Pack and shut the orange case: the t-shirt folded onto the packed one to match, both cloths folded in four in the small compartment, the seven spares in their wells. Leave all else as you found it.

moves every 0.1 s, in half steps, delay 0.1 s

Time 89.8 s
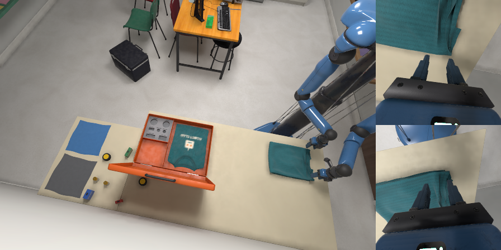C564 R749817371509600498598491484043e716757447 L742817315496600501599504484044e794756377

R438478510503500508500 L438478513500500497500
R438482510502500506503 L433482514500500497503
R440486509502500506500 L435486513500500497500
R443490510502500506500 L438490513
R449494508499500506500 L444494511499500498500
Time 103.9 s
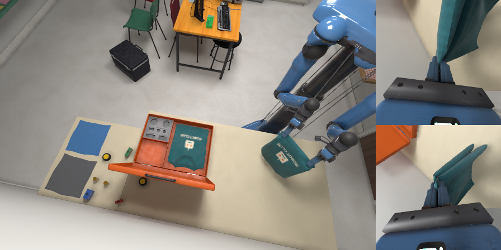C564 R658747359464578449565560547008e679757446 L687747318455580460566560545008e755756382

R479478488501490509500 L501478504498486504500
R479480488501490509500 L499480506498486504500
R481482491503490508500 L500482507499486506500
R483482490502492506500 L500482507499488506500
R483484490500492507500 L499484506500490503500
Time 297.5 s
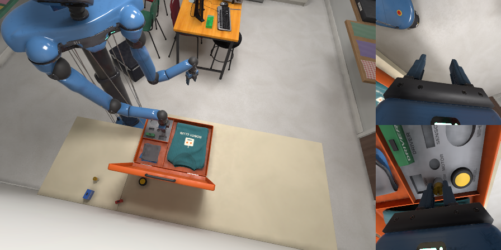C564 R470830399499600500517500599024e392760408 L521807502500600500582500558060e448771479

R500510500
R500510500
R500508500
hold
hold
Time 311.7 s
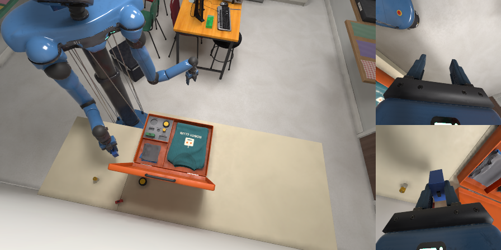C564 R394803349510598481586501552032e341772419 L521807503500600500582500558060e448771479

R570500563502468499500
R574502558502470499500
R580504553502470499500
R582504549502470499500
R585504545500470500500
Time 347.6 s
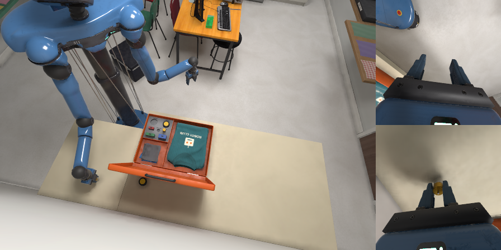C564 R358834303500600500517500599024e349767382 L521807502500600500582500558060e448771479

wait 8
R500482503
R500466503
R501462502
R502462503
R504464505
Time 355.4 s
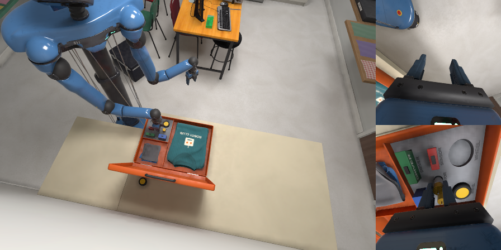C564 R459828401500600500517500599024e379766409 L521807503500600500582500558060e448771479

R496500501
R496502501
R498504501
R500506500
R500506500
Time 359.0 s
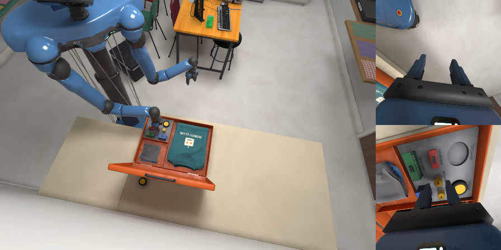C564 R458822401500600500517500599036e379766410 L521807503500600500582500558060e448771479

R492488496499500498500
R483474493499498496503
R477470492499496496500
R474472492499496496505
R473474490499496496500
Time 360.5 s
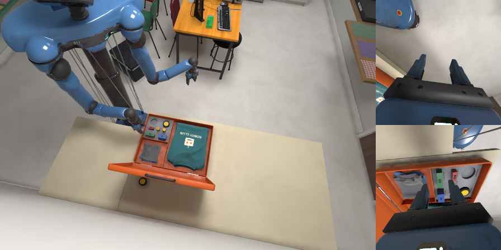C564 R429807387518598500504499600052e345772413 L521807502500600500582500558060e448771479

R421490449499492488503
R423490442499492488500
R428490439499492488503
R437492434499492488500
R445492428499492488503
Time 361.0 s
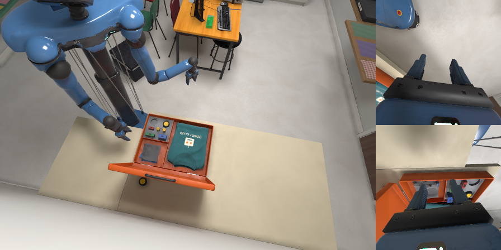C564 R410804373529596502497499600058e336771422 L521807503500600500582500558060e448771479

R460490425499490488500
R474488423499490488503
R482488421499492488500
R488488422502490489500
R490488425502490489500
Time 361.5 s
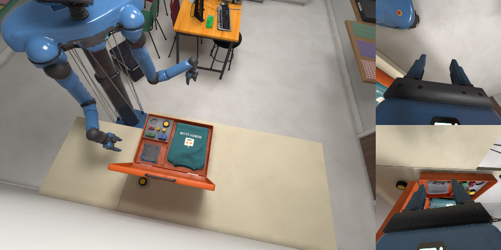C564 R400800351541591505487500599064e345772414 L521807503500600500582500558060e448771479

R490488425502490489505
R491490430502492489500
R492490431502492489500
R493490436501492492500
R494490440501494492504
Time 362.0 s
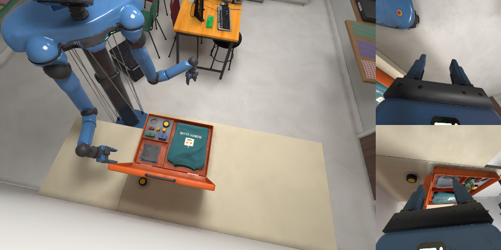C564 R398798331550586512478499598069e350771396 L521807502500600500582500558060e448771479

R494492445501494492500
R495492449500494493500
R498492452501494494500
R497494455501496494500
R498494460501496494500
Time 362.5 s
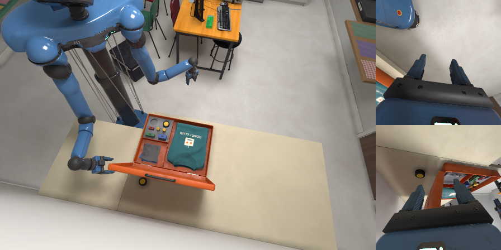C564 R397796316555582517472499596073e351767382 L521807502500600500582500558060e448771479

R497494462501496494503
R497494465501496494500
R499494468499496496500
R500496480
hold
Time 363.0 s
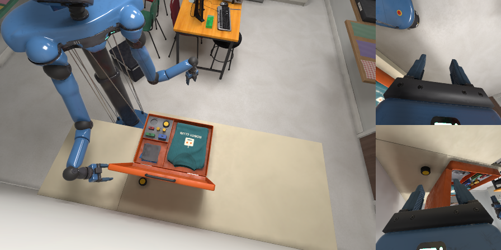C564 R396794307559579519468500595074e351763373 L521807502500600500582500558060e448771479

hold
hold
hold
hold
hold
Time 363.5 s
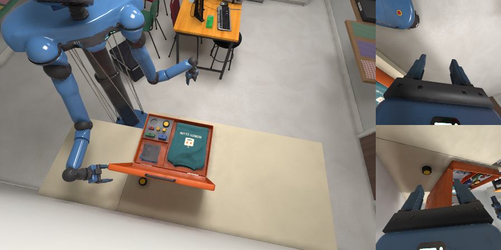C564 R396794306558579519468500595076e351763373 L521807503500600500582500558060e448771479

R500508500e500506500 L500506500e500508500
R500520500e500520500 L500520500e500520500
R500532500e500534500 L500534500e500534500
R500544500e500540500 L500544500e499540498
R500550500e498542501 L500550500e497542500
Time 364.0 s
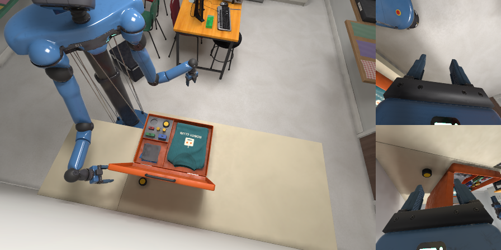C564 R396801306558579519469500595076e351769373 L521814503500600500582500558060e447778479

R500548500e498542501 L500548500e497542500
R498542501e500542500 L500542500e500542500
R498538501e500540500 L500538500e500540500
R500538500e500540500 L500538500e500540500
R500540500e500540500 L500540500e500540500
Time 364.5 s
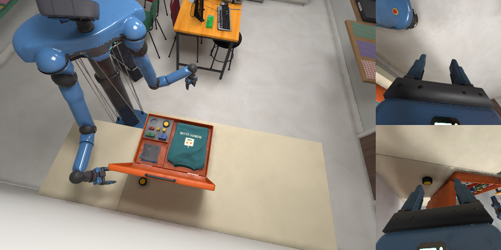C564 R396814306559579519469500595076e351781373 L521827502500600500582500558060e447789479

R500538500e500540500 L500538500e500540500
R500538500e500540500 L500538500e500540500
R500538500e500540500 L498538501e500540500
R500538500e500540500 L498538501e500540500
R500530500e500540497 L500530500e503540500
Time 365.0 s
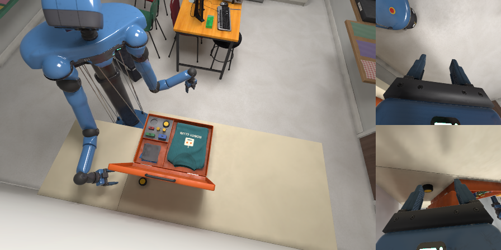C564 R396825306559579519469500595076e351792373 L521838502500600500582500558060e447800479

R500516500e500528497 L500516500e504528502
hold
hold
R498500501
hold
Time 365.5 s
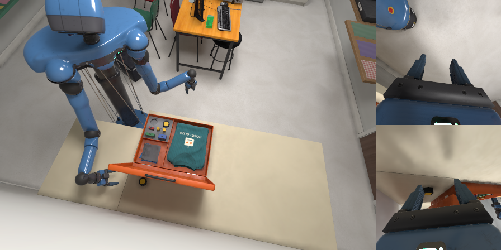C564 R396827306558579519468500595076e351795373 L521840503500600500582500558060e448804479

hold
hold
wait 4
R511500495502496499500
R523500491502492499500
R533500488500490497500
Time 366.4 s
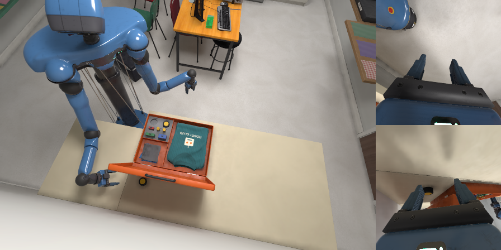C564 R398827305558578521466500594076e352794370 L521840503500600500582500558060e448804479

R539500486500488497500
R547498483502484496500
R557498483502480496500
R564500486502480496500
R568502488502482496500
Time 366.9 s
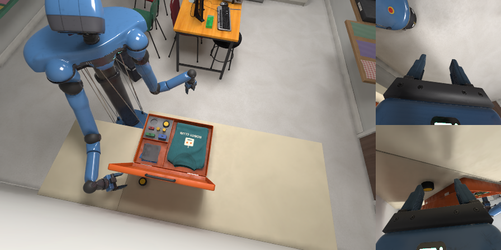C564 R413827301557576532451500587076e360786359 L521840502500600500582500558060e448804479

R565504490500484497500
R561506493499488498500
R552506494500492500500
R542506497502492499500
R534506500
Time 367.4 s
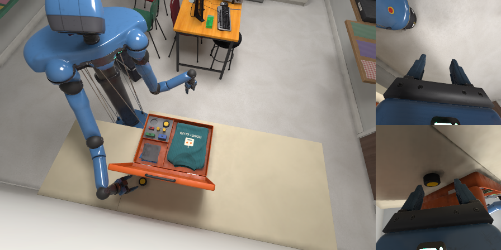C564 R429829299554574540441499581076e369776350 L521840502500600500582500558060e448804479

R527504500499496498500
R516502498
hold
hold
R498498501
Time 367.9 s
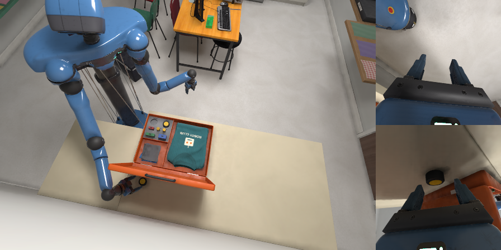C564 R432829299553574541439500579076e372773348 L521840502500600500582500558060e448804479

hold
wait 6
R500500500500500500497
R503502500500500500497
R508504501
R510504503
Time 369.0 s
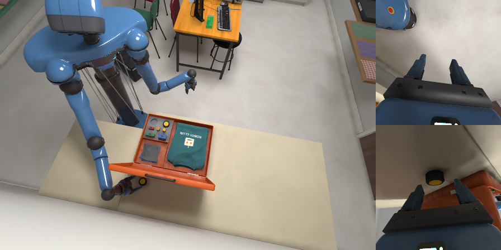C564 R433830299554574541439500580076e372773349 L521840502500600500582500558060e448804479

R508504501
R508506501
R511506502
R510506503500500503497
R507506503
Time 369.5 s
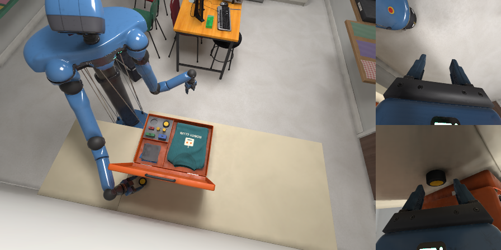C564 R436831300553574541439500580070e374771348 L521840502500600500582500558060e448804479

R507506503500500500500
R507506503
R508506504
R510506503
R508508501
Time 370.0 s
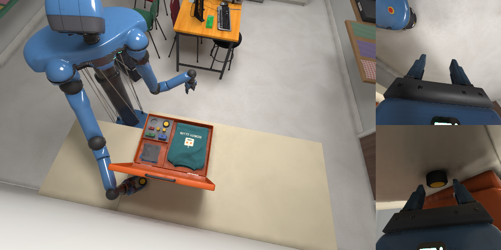C564 R438833301553574541439499579070e375770348 L521840502500600500582500558060e448804479

R507508503
R506508505
R506508505
R505508504
R505506504
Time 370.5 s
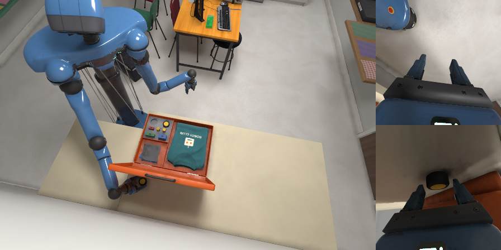C564 R440836302553574541439500580070e376769347 L521840502500600500582500558060e448804479

R504506505
hold
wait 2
R500500500500500500460
R500500500500500500460
R500500500500500500460
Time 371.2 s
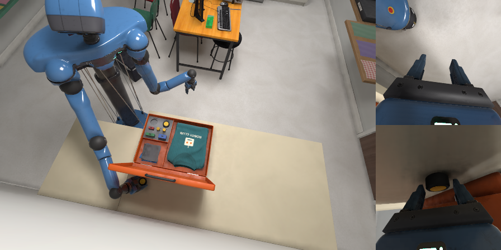C564 R440837302553574541439499580070e377769347 L521840502500600500582500558060e448804479

hold
R500498500500500500460
R500498500500500500490
R500500500500500500490
R500500500500500500490
hold
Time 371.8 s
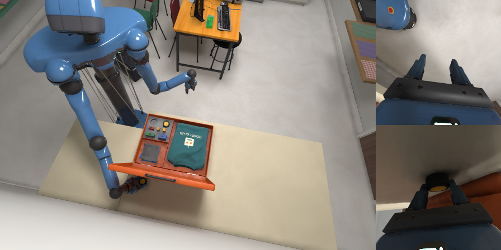C564 R440837302553574541439499580054e377769347 L521840502500600500582500558060e448804479

hold
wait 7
R495490496
R491482491499500498500
R489480491
R485480493
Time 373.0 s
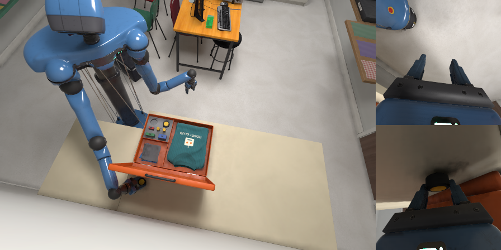C564 R439834301553574540439500580054e376770348 L521840502500600500582500558060e448804479

R481482494
R476484498500502500500
R466486500500504500500
R455486503500506500500
R446488504502506499500
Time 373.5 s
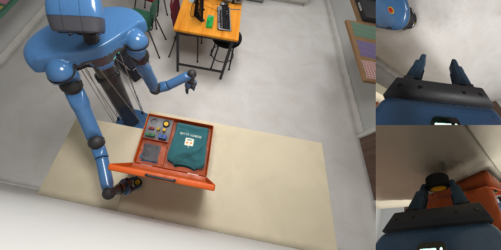C564 R431830300554575538442501581054e370777352 L521840502500600500582500558060e448804479

R438488506502506499500
R435488510500508500500
R433490514500512500500
R428490520502516499500
R426490527502518499500
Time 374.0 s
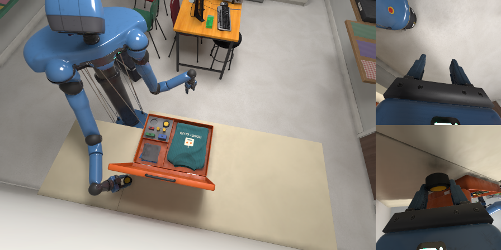C564 R412827303559574532451501587054e359788362 L521840502500600500582500558060e448804479

R429492532500518500500
R437492536500518500500
R450494536502518499500
R463496537502516499500
R473496542501516502500
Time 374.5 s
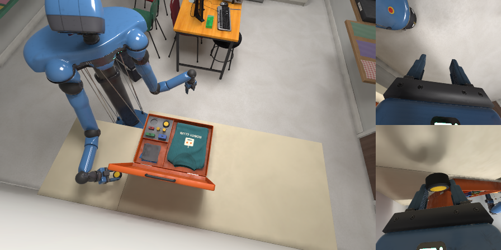C564 R396825313564574522467501594054e350798378 L521840502500600500582500558060e448804479

R481496549501516502500
R486496552500514500500
R489498553500514497500
R492498553502512499500
R496498552500510500500
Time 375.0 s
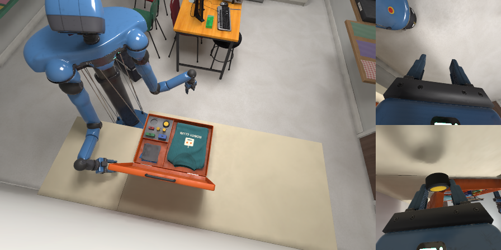C564 R392824327566574512481500598054e347803396 L521840503500600500582500558060e448804479

R499498550500510500500
R501500546502508499500
R503500542502508499500
R504500539500508500500
R503500535500506500500
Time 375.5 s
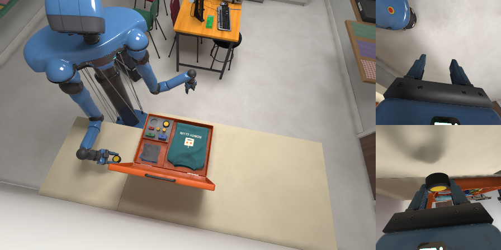C564 R393824339567574507490500599054e346805411 L521840502500600500582500558060e448804479

R504498532500504500500
R502498520
R502500506500502500500
hold
hold
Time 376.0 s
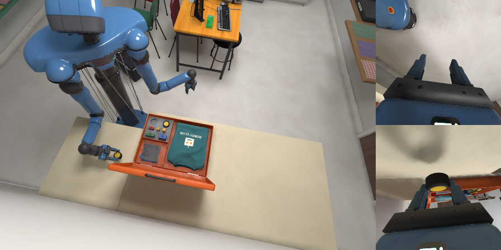C564 R393824344567574505492500600054e346805416 L521840503500600500582500558060e448804479

L500498500
R500492500e500494500 L500494500e500494500
R500482500e500482500 L501482502e500482500
R500470500e500470500 L500470500e500470500
R497462500e500462500 L500462500e500462500
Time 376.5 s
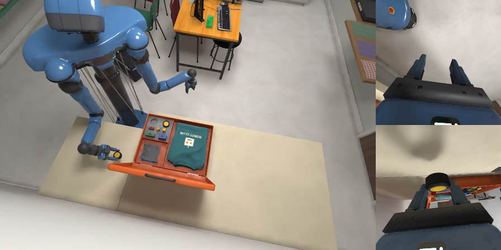C564 R393820344567574505492500600054e346801416 L521836503500600500582500558060e448800480

R497452500e500458497 L500452500e503458500
R500446500e501458494 L500446500e503458500
R501452502e500460497 L500454500e501460502
R501460502e500460500 L500460500e500460500
R500460500e500460500 L498460501e500460500
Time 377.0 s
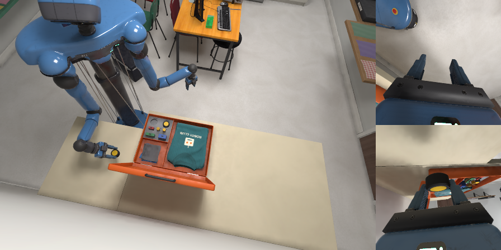C564 R393807344567574505492500600054e346790415 L521823502500600500582500558060e448789480

R500462500e500460500 L498462501e500460500
R498462501e500460500 L500462500e500460500
R498460501e500460500 L500460500e500460500
R500458500e500460500 L500458500e500460500
R500458500e500460500 L500460500e500460500
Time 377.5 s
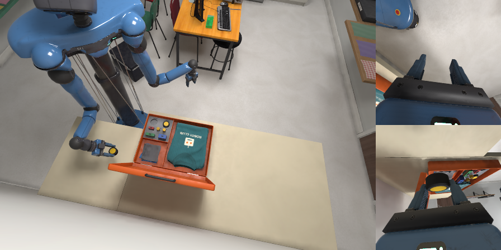C564 R393796344567574505492500600054e346779416 L521812503500600500582500558060e448778480

R500460500e500460500 L500462500e499460498
R500462500e500460500 L500462500e499460498
R500462500e500460500 L499462498e499460498
R500460500e500460500 L500460500e500460500
R500460500e500460500 L500460500e500460500
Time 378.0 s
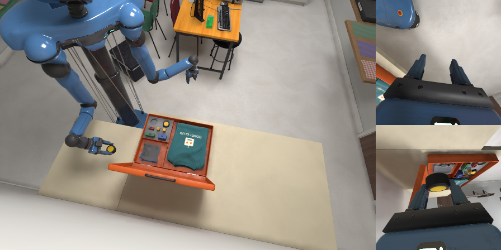C564 R393785343567574505492500600054e346768416 L521801502500600500582500558060e448767480

R500466500e500460503 L498466501e497460500
R500478500e501466504 L498478501e496466498
hold
hold
R500498500
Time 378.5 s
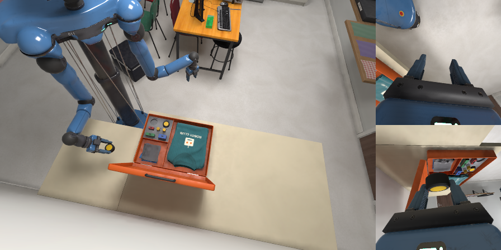C564 R393780344567574505492500600054e346761416 L521796503500600500582500558060e447760479

hold
hold
B500500499
L500498500 B494501491
B484503475
B474506458
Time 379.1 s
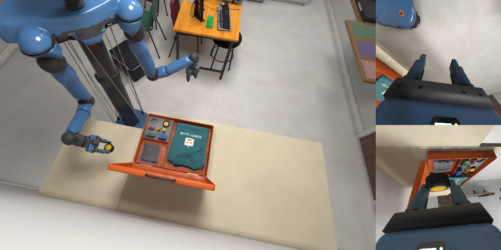C564 R390781344567574504494500600054e345761417 L521796501500600501583500556060e447760480

B467508446
B463509442
B465508444
B472507454
B482504470
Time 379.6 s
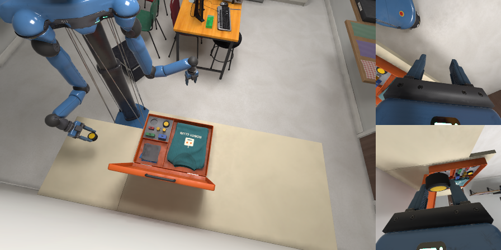C564 R358780365566574489516501599054e329761446 L519795490501600500593500537060e443760483

B493502487
hold
hold
hold
hold
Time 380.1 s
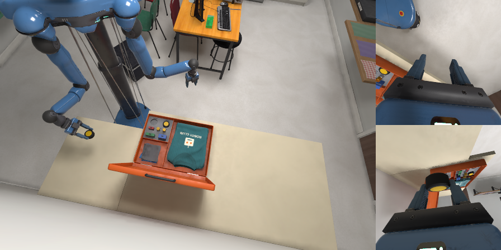C564 R356780365566574488518500598054e328761448 L520796486500600501594500535060e443760483

hold
hold
hold
hold
hold
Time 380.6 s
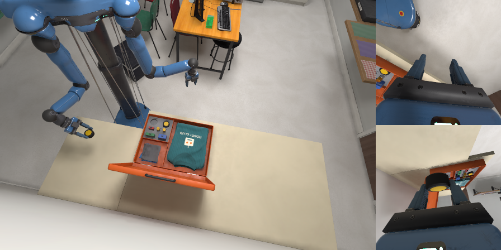C564 R356780366566574487518500598054e328761449 L520796487500600500594500535060e443760484

hold
hold
hold
hold
hold
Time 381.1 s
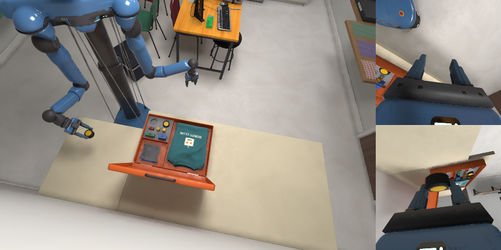C564 R355780366566574487518500598054e328761448 L520796487500600500594500535060e443760483

R512504506
R524510512
R529512516
R531510519
R534510520
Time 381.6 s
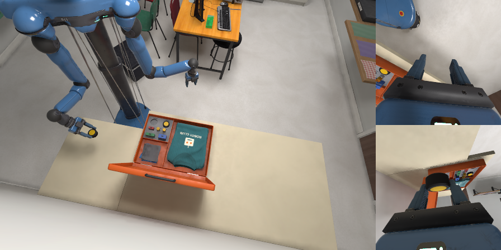C564 R362783369566574488518500598054e329761453 L520796487500600500594500535060e443760483

R537514520
R541516522
R546518526
R553518528500498500500
R558520532
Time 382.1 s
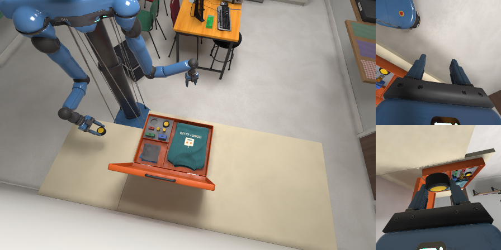C564 R374787376565575488518500598054e326760461 L520796487500600500594500535060e443760483

R562522534502500499500
R565524539
R571526540
R574526540
R576526544502498499500
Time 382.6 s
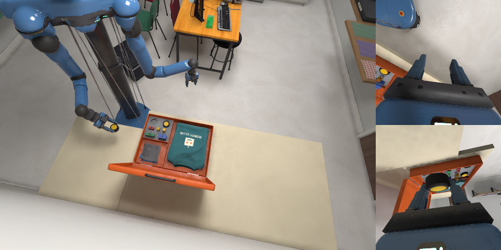C564 R393794387565575488518500598054e318759464 L520796487500600500594500535060e443760483

R579526544
R581526543
R582524544
R579522544
R577520545
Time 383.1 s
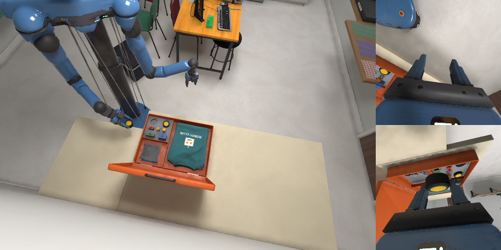C564 R415802399566575489517499599054e315760456 L520796487500600500594500535060e443760483

R575520542
R571520540
R566518536
R559518534
R553520528
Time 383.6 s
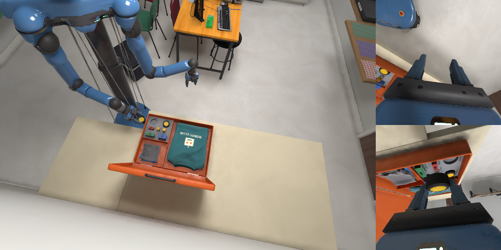C564 R434808410566575489517499599054e322761448 L520796487500600500594500535060e443760483

R546520526
R540518525
R536516523
R531518519
R529518516
